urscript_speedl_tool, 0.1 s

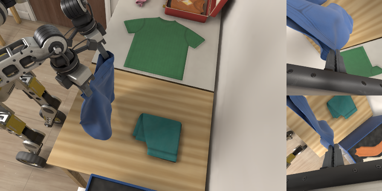R -125 617 361, 27 96 -6, 77 -26 -58, 3. L -91 678 560, 39 91 -10, -46 29 84, 2. Base. Camera 1836, 7 86 50, 100 -8 0

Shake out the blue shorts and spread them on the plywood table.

speedl(in_tool([-0.007, -0.019, 0.015, 0.03, 0.00, -0.31]), a=5) # right
rq_move(255) # right
speedl(in_tool([-0.018, 0.012, -0.028, -0.06, 0.12, 0.60]), a=5) # left
rq_move(254) # left
set_base([0.000, 0.000, 0.00])
